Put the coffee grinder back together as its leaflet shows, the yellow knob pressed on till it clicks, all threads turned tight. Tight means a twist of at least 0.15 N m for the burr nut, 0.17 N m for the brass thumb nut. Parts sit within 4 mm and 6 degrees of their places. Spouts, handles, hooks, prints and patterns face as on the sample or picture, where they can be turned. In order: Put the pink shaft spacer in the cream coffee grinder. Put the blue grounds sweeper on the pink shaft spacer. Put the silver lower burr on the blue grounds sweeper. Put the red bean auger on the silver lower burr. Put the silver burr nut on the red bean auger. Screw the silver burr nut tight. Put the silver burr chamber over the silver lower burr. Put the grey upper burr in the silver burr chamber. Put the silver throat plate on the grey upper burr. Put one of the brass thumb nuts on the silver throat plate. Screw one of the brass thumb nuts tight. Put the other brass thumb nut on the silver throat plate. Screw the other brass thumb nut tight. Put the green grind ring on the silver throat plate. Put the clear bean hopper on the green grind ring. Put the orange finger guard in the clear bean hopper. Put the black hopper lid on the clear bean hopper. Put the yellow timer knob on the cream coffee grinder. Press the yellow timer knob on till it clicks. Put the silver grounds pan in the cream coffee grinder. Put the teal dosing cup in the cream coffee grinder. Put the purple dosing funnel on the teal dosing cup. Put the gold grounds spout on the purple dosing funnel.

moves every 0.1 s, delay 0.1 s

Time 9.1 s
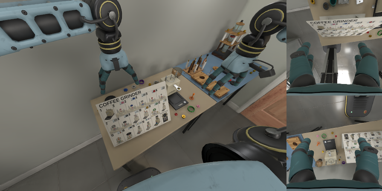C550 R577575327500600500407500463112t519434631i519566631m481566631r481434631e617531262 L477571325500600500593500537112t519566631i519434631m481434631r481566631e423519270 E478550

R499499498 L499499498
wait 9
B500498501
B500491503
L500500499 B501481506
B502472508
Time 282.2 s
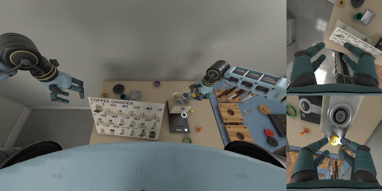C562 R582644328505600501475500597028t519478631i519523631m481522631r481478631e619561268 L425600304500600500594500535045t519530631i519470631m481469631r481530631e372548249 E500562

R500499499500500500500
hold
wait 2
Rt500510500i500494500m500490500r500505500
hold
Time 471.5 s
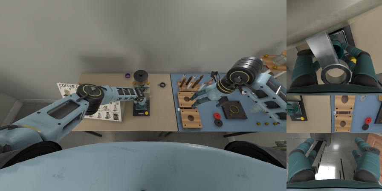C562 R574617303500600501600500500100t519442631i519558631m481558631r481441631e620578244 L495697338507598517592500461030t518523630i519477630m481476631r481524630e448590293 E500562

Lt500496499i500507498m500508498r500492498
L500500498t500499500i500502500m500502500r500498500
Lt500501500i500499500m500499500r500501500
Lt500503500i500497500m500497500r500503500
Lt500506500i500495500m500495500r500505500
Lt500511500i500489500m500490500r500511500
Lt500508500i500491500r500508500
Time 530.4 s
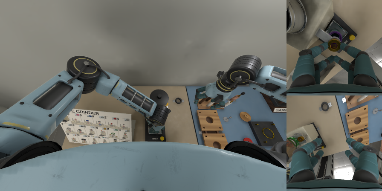C562 R574616304500600500594500466059t519462631i519537631m481538631r481462631e626552249 L517659285502600503561501421022t518519630i519481631m481494626r481504626e452568304 E500562

hold
hold
L499506499
L499504499
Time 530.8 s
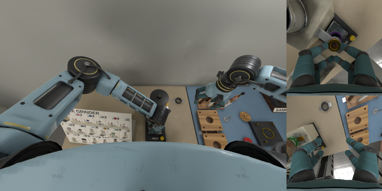C562 R574616305500600500594500466059t519462631i519537631m481538631r481462631e626552250 L517660285502600504561502421022t518519630i519481630m481494626r481504626e452568304 E500562

L499502499
L499501499
L499500499
hold
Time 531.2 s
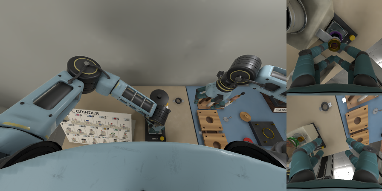C562 R574616304500600500594500466059t519462631i519537631m481538631r481462631e626552249 L516659285502600503561502421022t518519630i519481630m481494626r481504626e452568304 E500562

hold
hold
L499500499
L499499499
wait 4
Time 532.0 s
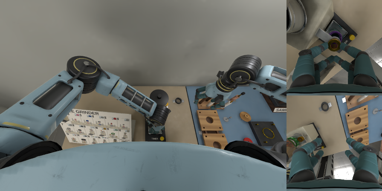C562 R574616304500600500594500466059t519462631i519537631m481538631r481462631e626552249 L516659285501600502561501421022t518519630i519480630m481494626r481504626e451568304 E500562

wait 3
Lt500486495i500522491m500512493r500488493
Lt500499500i500499500m500499500r500499500
Lt500502500i500498500m500498500r500502500
L498500499t500504500i500496500m500497500r500504500
Lt500504500i500497500m500497500r500504500
hold
Lt500501500i500499500m500490502r500511502
Lm500488503r500513503
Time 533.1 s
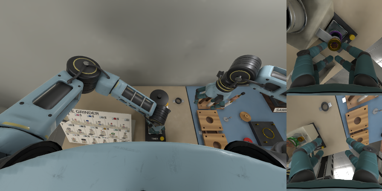C562 R574616304500600500594500466059t519462631i519537631m481538631r481462631e626552249 L516659285501600502561501421033t518524630i519475631m481490627r481509627e451568304 E500562

Lm500489503r500512503
Lt500501501m500492503r500508503
Lr500505502
L499499499m500497501
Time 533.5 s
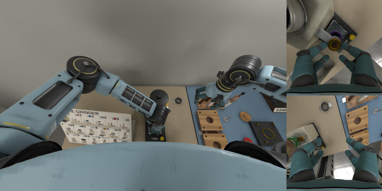C562 R574616304500600500594500466059t519462631i519537631m481538631r481462631e626552249 L516659285501600502561501421033t518525630i519475631m481478630r481522630e451568304 E500562

L499498499
Lr500501500
L499498499m500499500r500501500
L499498499
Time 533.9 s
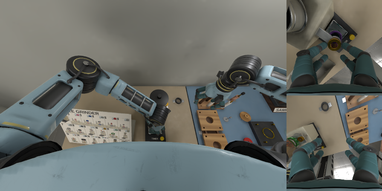C562 R574616304500600500594500466059t519462631i519537631m481538631r481462631e626552249 L516659285501600502561501421034t518525631i519475631m481475631r481525631e451567304 E500562

hold
hold
hold
Lt500494500i500505500m500506500r500494500
Lt500488500i500511500m500512500r500488500
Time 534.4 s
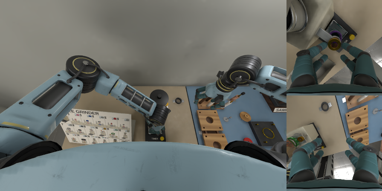C562 R574616304500600500594500466059t519462631i519537631m481538631r481462631e626552249 L516658285501600502561501421032t518524631i519476631m481476631r481524631e451567304 E500562

Lt500491500i500509500m500509500r500491500
Lt500493497i500510496m500510496r500490496
Lt500484492i500526488m500521489r500479489
Lt500475486i500538477m500531479r500469479
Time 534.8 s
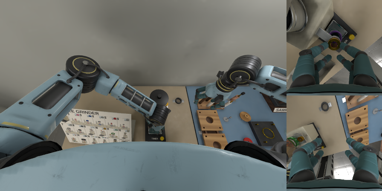C562 R574616304500600500594500466059t519462631i519537631m481538631r481462631e626552249 L516658285501600503561501421025t518520631i519479631m481487629r481513629e451567304 E500562

Lm500525483r500475483
Lt501472487i500540476m500523485r500477485
Lt501473487
hold
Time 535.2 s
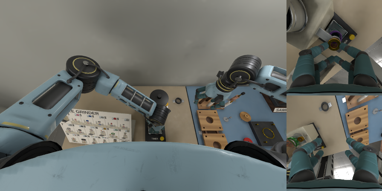C562 R574616304500600500594500466059t519462631i519537631m481538631r481462631e626552249 L516659285501600502561501421022t519519630i519480631m481495625r481505625e451567304 E500562

hold
L500500500
L499501500
L499503499
L499505499
L499506500
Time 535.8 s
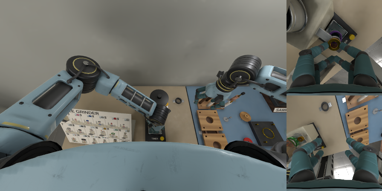C562 R574616304500600500594500466059t519462631i519537631m481538631r481462631e626552249 L516659285502600502561501421022t519519630i519480631m481495626r481505626e451567304 E500562

L499508500
L499509500
L499510500
hold
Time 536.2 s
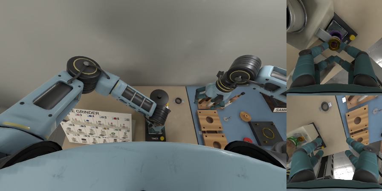C562 R574616304500600500594500466059t519462631i519537631m481538631r481462631e626552250 L516659285502600503561501421022t519519630i519480630m481495626r481505626e452568304 E500562

hold
L499508500
L499506500
L499504500
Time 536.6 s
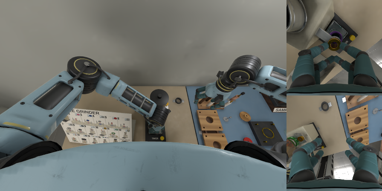C562 R574616305500600500594500466059t519462631i519537631m481538631r481462631e626552250 L517660286502600505561502421022t519519630i519480630m481495626r481505626e452568305 E500562

L499502500
L499501500
hold
hold
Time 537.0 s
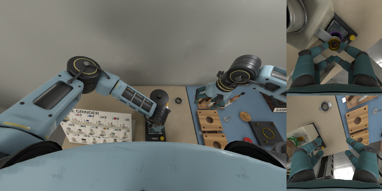C562 R574616305500600500594500466059t519462631i519537631m481538631r481462631e626552250 L516659285502600504561502421022t519519630i519480630m481495626r481505626e452568304 E500562

hold
L499500499500500500500
hold
hold
hold
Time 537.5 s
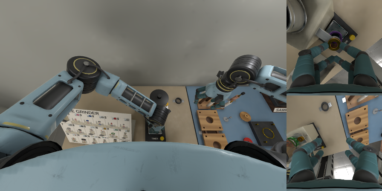C562 R574616304500600500594500466059t519462631i519537631m481538631r481462631e626552249 L516659285502600503561502421022t519519630i519480630m481495626r481505626e451568304 E500562

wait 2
Lm500522485r500478485
Lm500521485r500479485
Lt500480492i500530486m500515490r500485490
Lt500494498i500509497m500503497r500497497
Lt500501500i500499500m500496500r500504500
L499500499t500503500i500497500m500494501r500506501
Lt500505500i500495500m500491501r500509501
Lt500508500i500492500m500484503r500516503
Lt500506501i500495501m500485504r500515504
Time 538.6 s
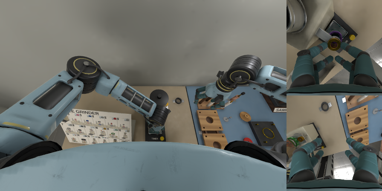C562 R574616304500600500594500466059t519462631i519537631m481538631r481462631e626552249 L516659285502600503561502421030t519522630i519476630m481489626r481511626e451568304 E500562

Lt500502501i500499501m500488504r500512504
L499499499
Li500501500m500496501r500504501
L499496500499500500500
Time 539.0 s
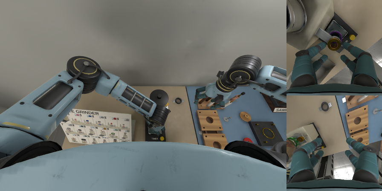C562 R574616304500600500594500466059t519462631i519537631m481538631r481462631e626552249 L516659285502600503561502421039t519527631i519472631m481474630r481526630e451568304 E500562

L499488499
L499479498
L500469495m500500501
L500462490
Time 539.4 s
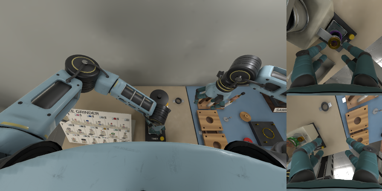C562 R574616304500600500594500466059t519462631i519537631m481538631r481462631e626552249 L516656285502600502561501421038t519527631i519473631m481472631r481528631e450566304 E500562

L499457483
L499457477
L499460475
L499465475
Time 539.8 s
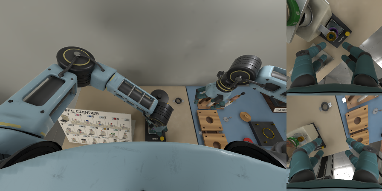C562 R574616304500600500594500466059t519462631i519537631m481538631r481462631e626552249 L516644281502600502561501421038t519527631i519473631m481472632r481528631e450560306 E500562

L499473480
L499482485
L499489491
hold
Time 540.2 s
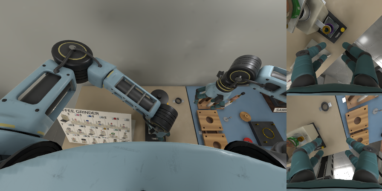C562 R574616304500600500594500466059t519462631i519537631m481538631r481462631e626552249 L516635275502600503561501421038t519527631i519473631m481472632r481528631e450556306 E500562

hold
hold
hold
L499500499
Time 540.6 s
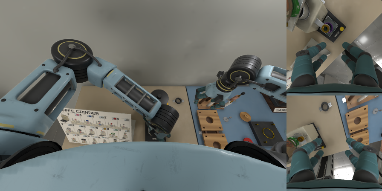C562 R574616304500600500594500466059t519462631i519537631m481538631r481462631e626552249 L516634273502600502561501421038t519527631i519473631m481472632r481528631e451556306 E500562

hold
hold
hold
hold
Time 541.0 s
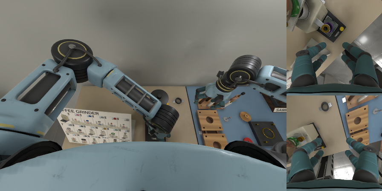C562 R574616304500600500594500466059t519462631i519537631m481538631r481462631e626552249 L516634273501600502561501421038t519527631i519473631m481472632r481528631e451556306 E500562

hold
hold
hold
hold
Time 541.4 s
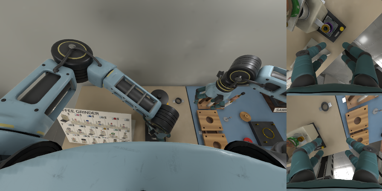C562 R574616304500600500594500466059t519462631i519537631m481538631r481462631e626552249 L516634273501600502561501421038t519527631i519473631m481472632r481528631e451556306 E500562

done
